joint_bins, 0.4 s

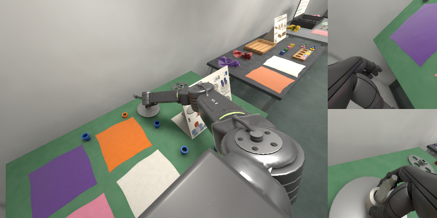R joints 61 41 -89 64 -149 55 -61, 644 -355 904, 28 15 -95, 47 -88 0, 30, tips 13 16 104, 21 59 105, 6 60 105, -9 36 47, -18 35 43. L joints 43 98 -86 118 27 -22 65, 369 432 960, 0 0 -100, -100 0 0, 81, tips 13 10 103, 18 -89 104, 3 -90 105, -11 -90 102, -24 -88 86. Torso joints 860. Base. Head -40 48. Camera 114 -50 1528, 51 -43 -74, -64 -77 0

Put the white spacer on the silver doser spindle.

128 127 128 127 128 127 128 47 127 123 130 129 131 129 128 130 129 128 128 128 128 128 128 128 128 128 128 128 128 128 255 128 128 128 128 128 128 128 128 128 128 128 128 128 128 128 128 128 128 128 128 128
